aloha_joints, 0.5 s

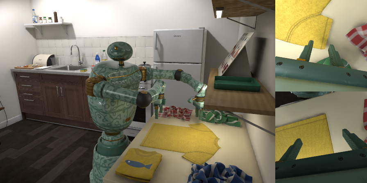R joints 94 -9 -90 98 119 -114 130, 346 120 850, -1 0 -100, -26 97 0, 110. L joints 99 44 -95 85 118 -99 118, 581 274 828, 0 0 -100, -73 69 0, 42. Torso joints 220. Base. Camera 998 -1035 1392, -56 78 -27, 81 58 -2
[1.733, 0.777, -1.651, 1.492, 2.051, -1.725, 2.064, 0.38, 1.643, -0.158, -1.566, 1.716, 2.076, -1.987, 2.263, 1.00, 0.220, 0.000, 0.000, 0.000]

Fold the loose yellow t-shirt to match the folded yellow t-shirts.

[1.668, 0.787, -1.654, 1.484, 1.982, -1.656, 2.046, 0.38, 1.553, -0.181, -1.642, 1.729, 1.955, -1.933, 2.261, 0.41, 0.220, 0.000, 0.000, 0.000]
